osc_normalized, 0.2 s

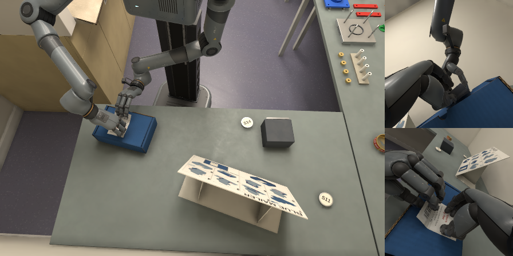R 496 -110 91, -5 -3 -100, 12 99 -4, 28, tips 17 23 123, 25 68 124, 6 68 123, -15 70 121. L 436 -107 106, 91 -1 -42, -42 -1 -91, 18, tips 17 -28 123, 25 -63 124, 6 -63 125, -14 -63 121. Base. Camera 826 331 1020, -40 -12 -91, -26 97 -1

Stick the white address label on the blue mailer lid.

[0.000, 0.000, 0.000, 0.000, 0.000, 0.000, 0.32, 0.000, 0.000, 0.000, 0.000, 0.008, 0.000, 0.000, 0.007, 0.007, 0.000, 0.000, 0.000, 0.012, -0.002, -0.015, 0.011, 0.194, 0.000, 0.63, 0.000, 0.000, 0.000, 0.000, 0.000, 0.000, 0.000, 0.000, 0.000, 0.000, 0.000, 0.000, 0.000, 0.000, 0.000]
